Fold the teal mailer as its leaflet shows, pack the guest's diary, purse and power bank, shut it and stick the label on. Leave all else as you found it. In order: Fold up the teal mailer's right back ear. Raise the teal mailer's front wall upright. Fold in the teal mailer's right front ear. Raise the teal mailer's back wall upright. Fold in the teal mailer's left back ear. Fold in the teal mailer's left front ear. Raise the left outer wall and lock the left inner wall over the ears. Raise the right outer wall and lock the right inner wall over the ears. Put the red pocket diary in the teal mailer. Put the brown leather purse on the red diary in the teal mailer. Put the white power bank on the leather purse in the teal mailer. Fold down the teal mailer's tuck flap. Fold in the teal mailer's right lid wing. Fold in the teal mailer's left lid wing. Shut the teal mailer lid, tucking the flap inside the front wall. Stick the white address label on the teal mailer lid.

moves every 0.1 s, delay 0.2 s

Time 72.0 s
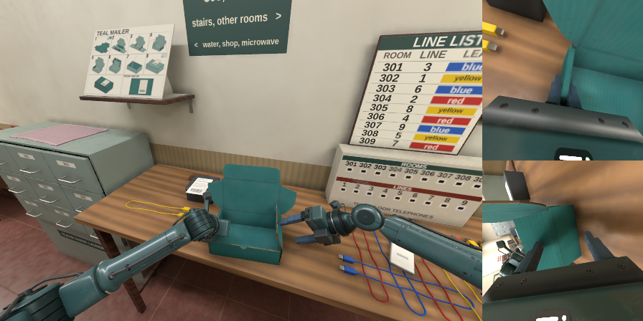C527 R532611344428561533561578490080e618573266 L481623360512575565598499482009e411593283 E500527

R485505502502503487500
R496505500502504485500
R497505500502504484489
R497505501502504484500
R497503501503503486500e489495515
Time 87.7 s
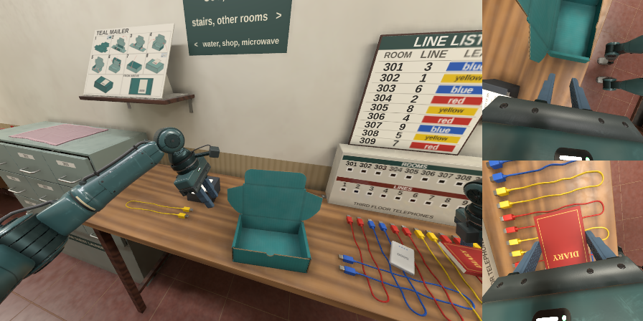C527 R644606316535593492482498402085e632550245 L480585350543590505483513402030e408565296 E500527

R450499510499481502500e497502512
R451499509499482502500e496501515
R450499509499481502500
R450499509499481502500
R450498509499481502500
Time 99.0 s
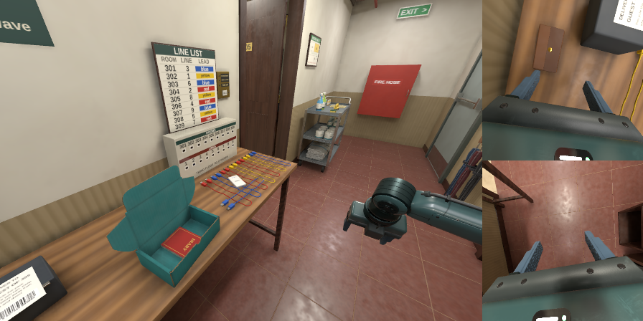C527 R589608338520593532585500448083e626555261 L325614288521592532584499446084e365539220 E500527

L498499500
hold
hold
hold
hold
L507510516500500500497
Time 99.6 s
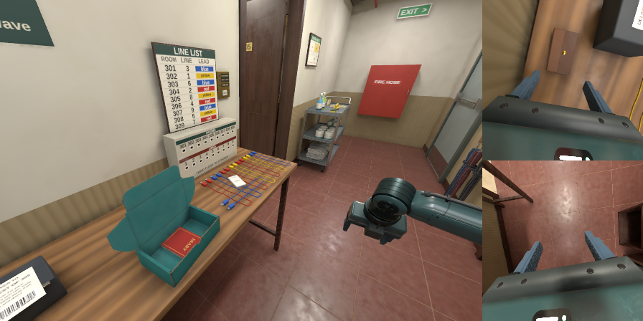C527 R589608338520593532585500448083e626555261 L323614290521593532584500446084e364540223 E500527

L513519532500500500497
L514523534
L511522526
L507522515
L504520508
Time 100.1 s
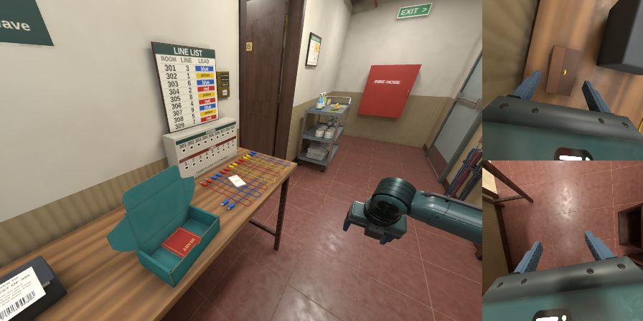C527 R589608338520593532585500448083e626555261 L328623302521593532584500446081e364545232 E500527

L501512503
L501507501500500500495
L501507501499500500500
L501507501499500500495
hold
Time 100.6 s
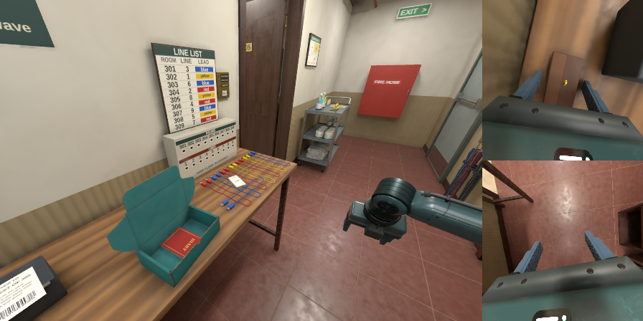C527 R589608338520593532585500448083e626555261 L329627304520593532584501446076e364547234 E500527

L501507501500500499495
hold
L502507501499501500495
hold
L502507501499500500495
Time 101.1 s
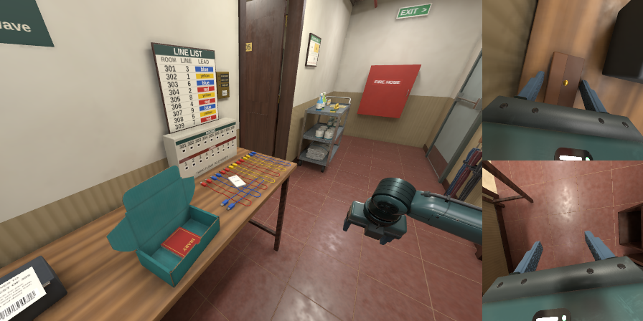C527 R589608338520593532585500448083e626555261 L329627304520593532584501446066e364547234 E500527

hold
L502507501500500499495
hold
L502507501500501499495
hold
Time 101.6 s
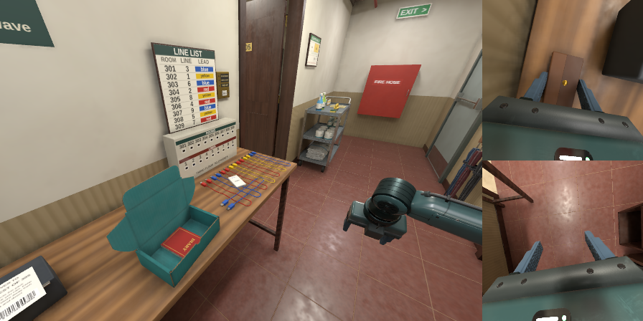C527 R589608338520593532585500448083e626555261 L329627304520593532585501447058e364547234 E500527

L501504500499500500495
L499489493
L496473483
L495469469500500500495
L500478460
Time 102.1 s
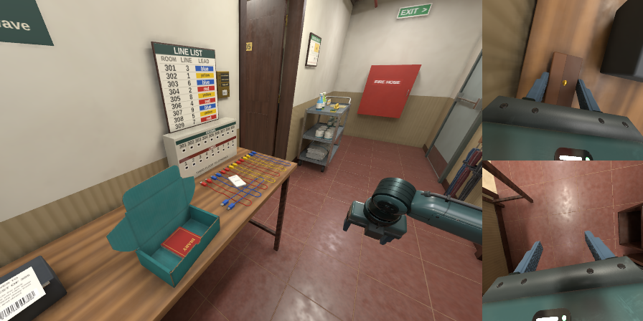C527 R590608338520593532585500448083e626555261 L328622301520593531584500446053e364544229 E500527

L511486458
L523490462500500499505
L532493466
L537495469
L539495472
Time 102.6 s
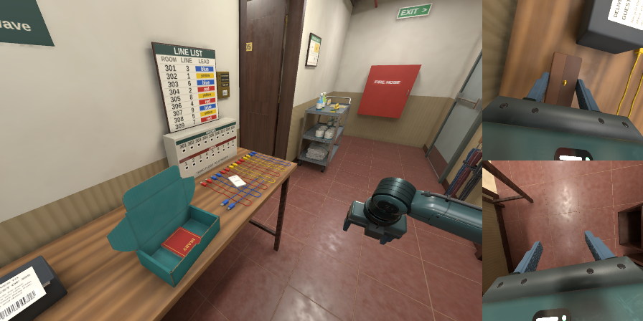C527 R589608338520593532585500448083e626555261 L336614280520593532585500447052e368530209 E500527

L540494473
L541491475
L542489477
L542488480
L540488482
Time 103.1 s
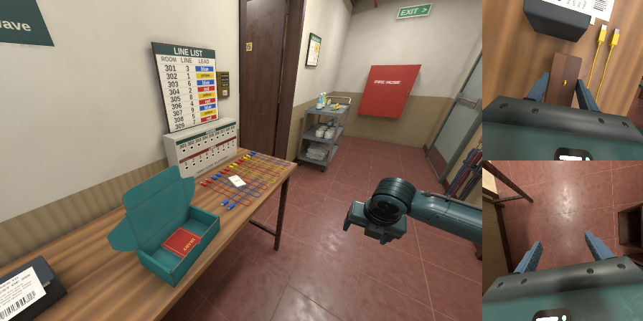C527 R589608338520593532585500448083e626555261 L358610266520593532584501446052e379518192 E500527

L525492489
hold
hold
hold
hold
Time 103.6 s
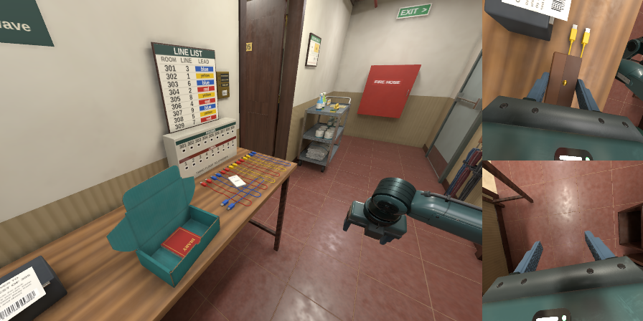C527 R589608338520593532585500448083e626555261 L369606260520593531584500446052e385513186 E500527

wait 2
B500499501
B501497505
B502493511
B503490517
B504486522
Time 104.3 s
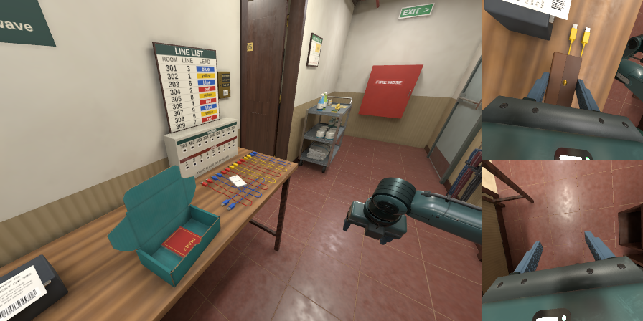C527 R590608338520593532585500448083e626555261 L368606261520593531584500446052e385513187 E500527

B505483527
B505480533
B506478538
B508475542
B509472546
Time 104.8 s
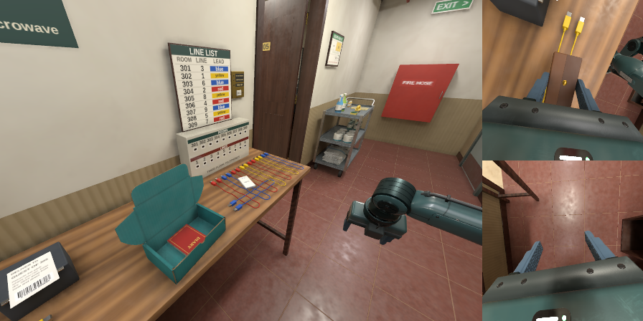C527 R589608338520593532585500448083e626555261 L368606261520593532584500446052e385513187 E500527

B509470550
B509468553
B510466556
B511465559
B512464561
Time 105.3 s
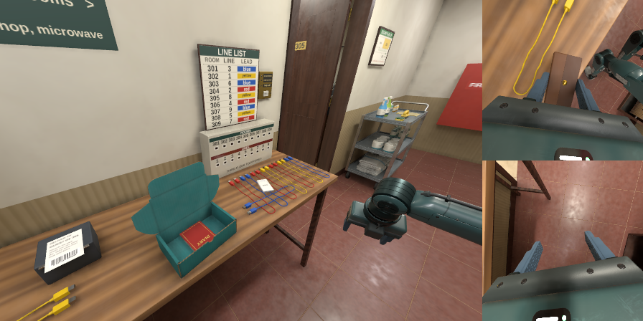C527 R590608338520593532585500448083e626555261 L368606261520593532584500446052e385513187 E500527

B513463563
B512462563
B512461564
B512461564
B513462564
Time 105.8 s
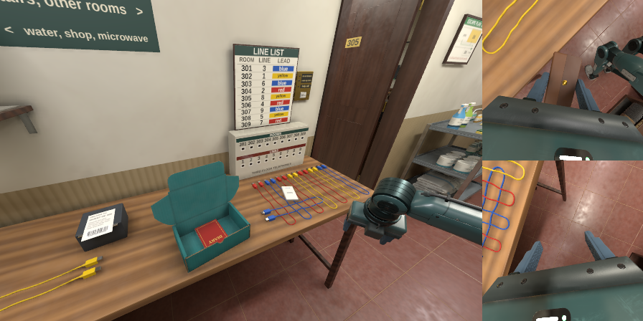C527 R589608338520593532585500448083e626555261 L368606261520593532584500446052e385513187 E500527

B512463562
B512464561
B511465559
B510466557
B510468553
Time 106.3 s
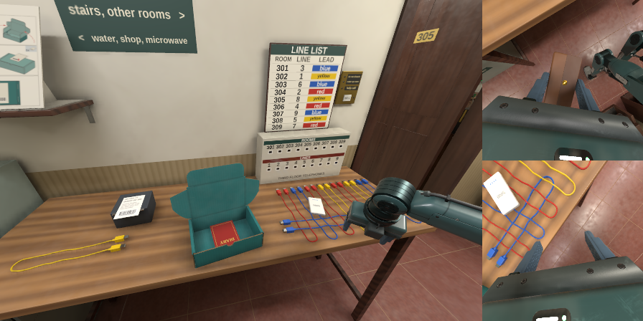C527 R589608338520593532585500448083e626555261 L368606261520593532584500446052e385513187 E500527

B509470550
B509472547
B508474543
B507477537
L500500500 B505480533
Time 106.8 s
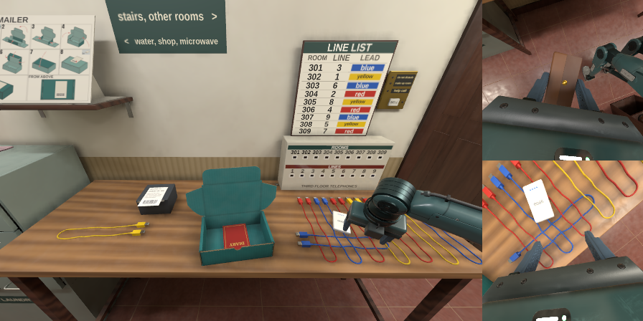C527 R589608338520593532585500448083e626555261 L368606261520593532584500446052e385513186 E500527

B504484528
B504487523
B503490517
B502493511
B501496505
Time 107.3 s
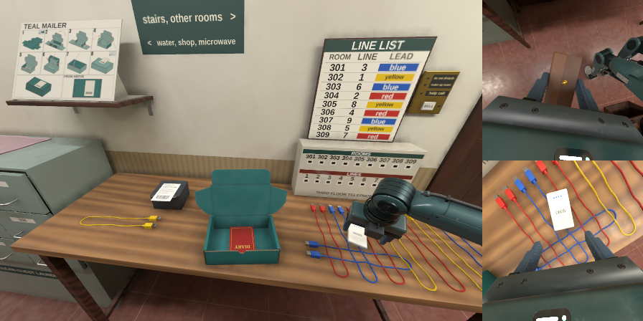C527 R589608338520593532585500448083e626555261 L368606260520593531584500446052e385513186 E500527

hold
hold
hold
hold
L503500502500500499500
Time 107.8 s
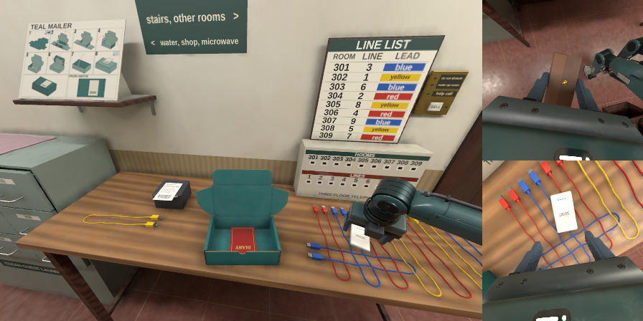C527 R589608338520593532585500448083e626555261 L368606260520593531584500446052e385513187 E500527

L519498515498502495500
L536497529496504491500
L544497535495505490500
L544496535496505489500
L545495535496505489500
L545496535496505489500
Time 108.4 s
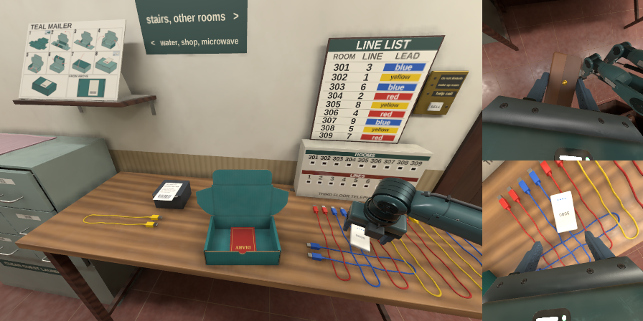C527 R589608338520593532585500448083e626555261 L384605272533591525580486442052e377515198 E500527

L545496535496504490500
L544496535496503490500
L545497534497502492500
L545497533497501494500
L546497531497499496500
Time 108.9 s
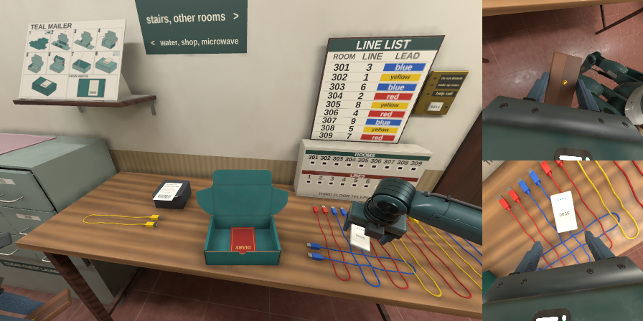C527 R589608338520593532585500448083e626555261 L409603291552584514571467438052e367528217 E500527

L546498531498497498500
L547499530498496500500
L547500529498494501500
L548500529498492503500
L548500528498491505500
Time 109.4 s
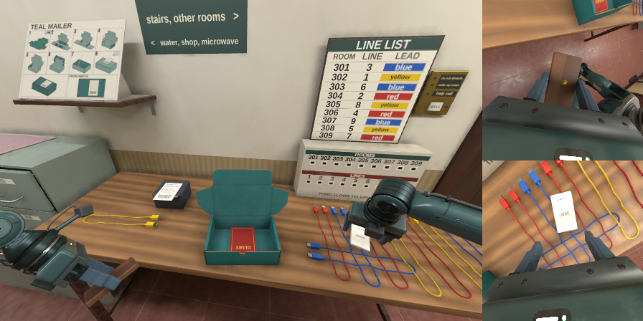C527 R589608338520593532585500448083e626555261 L434602308555582512572460443052e365551240 E500527

L548500526498490507500e524531557
L547501525499488508500e531526557
L547501524499487510500e539521559
L548501523499486511500
L548501523499486512500
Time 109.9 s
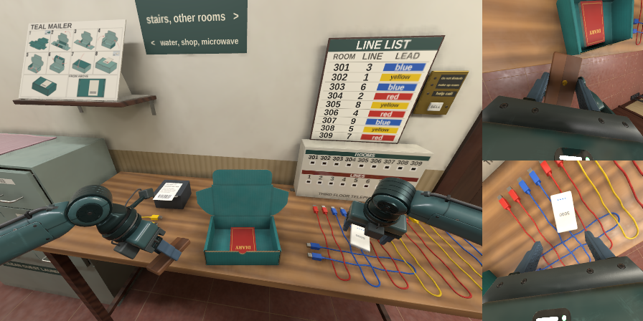C527 R589608338520593532585500448083e626555261 L461602322543588519585467459052e380568271 E500527

L548501522499485512500
L548500522499485512500
L548500521500486512500
L549500521500486512500
L546500519499487511500
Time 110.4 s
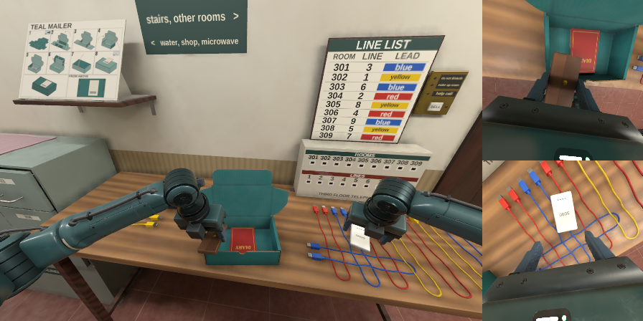C527 R589608338520593532585500448083e626555261 L487602334516596524598487485052e413569297 E500527

L528499511500492506500
L509499503500497502500
L500501500
hold
hold
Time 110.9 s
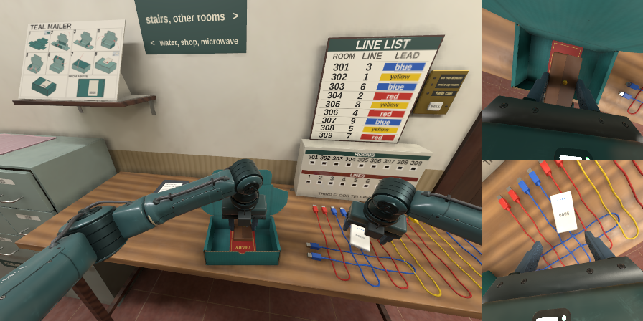C527 R589608338520593532585500448083e626555261 L502602340499597524600501501052e433566304 E500527

hold
hold
R512514512500500500495 L500516509501500500500
R524528524500501500500 L500533516502500500500e500510497
R527534527 L500541513505500500500e497514495
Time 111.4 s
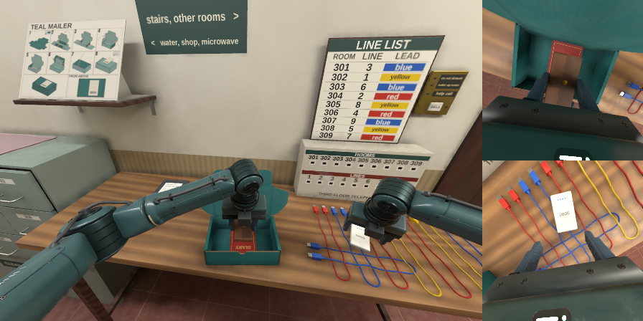C527 R591610340520593532585500448082e626556261 L502605342500597525600500500052e433567304 E500527

R523532524500501500500 L500539505509500500500
R515528516 L500530501509500500500
R507523509 L500519501507500499500
R502514503 L500509501
hold
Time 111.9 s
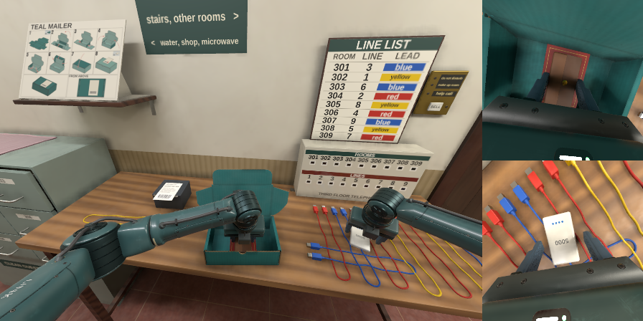C527 R601626350520593531585500447078e623561265 L503622345500593537600500500052e431574300 E500527

L499503499499500501500
hold
hold
R500502500500500500495 L499503499499500501517
hold
R501502500499500499495
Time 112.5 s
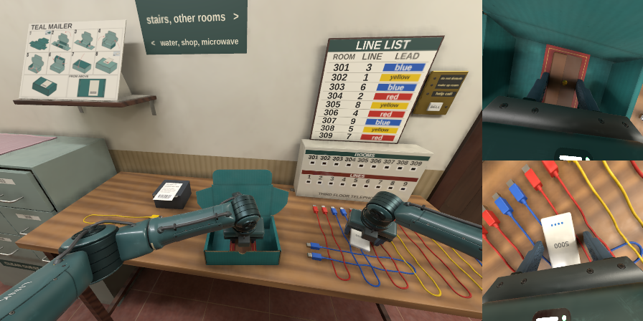C527 R601627351519593532585501447074e623562266 L503622345500593538600499501056e431575300 E500527

hold
R501502500499500500495
hold
R502502499499500499495
hold
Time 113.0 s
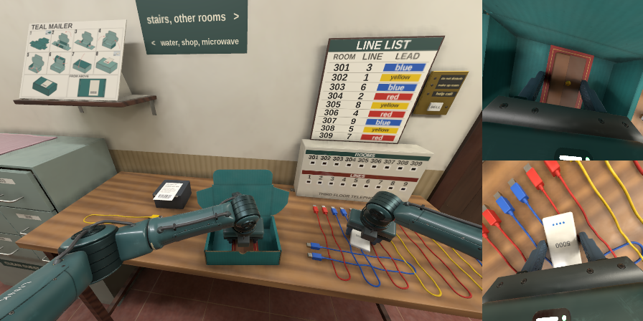C527 R601627351519593532585501447064e623562266 L502622345500593538600499501069e431575300 E500527

R502502499500501499495
hold
R502502499499500499495
hold
hold
hold
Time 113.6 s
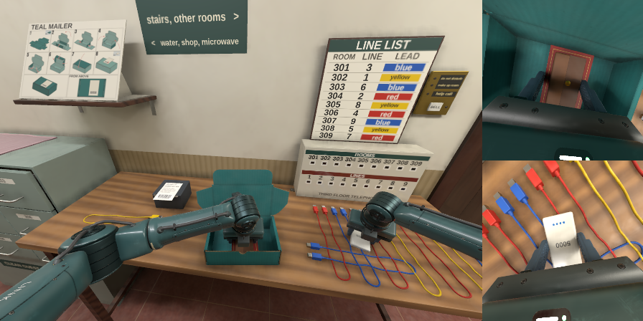C527 R601627351520593532585501447056e623562266 L502622345500593538600499501069e431575300 E500527

L501491498
L501468495
R502489500 L498453494500503501500
R502467500 L492455494501509501500e486477505
R493451500500499501500 L486468497501514501495
R481451498499498501500 L482480500501518501500
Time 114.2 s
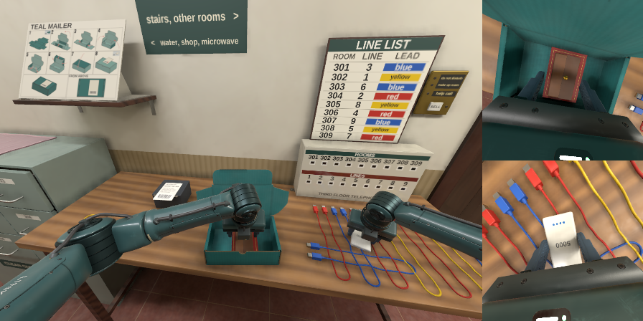C527 R601624350520593531585500447056e623560265 L502609343501593538600500497069e427568302 E500527

R468465496499496500500 L482490501501519501495
R454482495498493500500e492496515 L482492502501519500495
R446494494498491501500 L482492501501519500495
R444497494498491501500 L482492501501520501495
R445499493498492501500 L482493501501519501495
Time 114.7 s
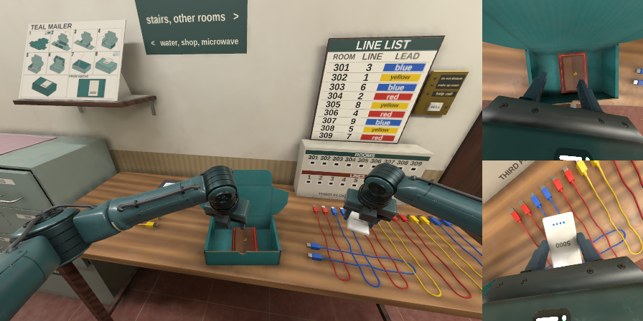C527 R585606348517594531589499454056e620556271 L492600343513592538593502464056e413564299 E500527

R445499493498491501500 L482493501501519501495
R445499493498491501500e478501525 L482492501502519500495
R445498493498492500500 L482492501502519500495
R445498493498491500500 L482493500501520501495
R445498493498491501500 L482492500501520501495
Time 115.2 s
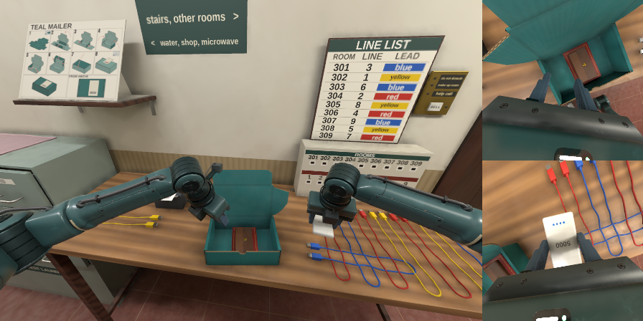C527 R555604344511595530595499469056e609558284 L482595344525590535574505433044e400561293 E500527

R445498493498491501500 L481492501502519501495
R445498493498491501500 L481492501502519501495
R445499493498492501500e462500521 L481493500501520500495e486493490
R445499493498492501500e461498519 L482493500501520500496
R445498493498491501500 L481492500502519501500
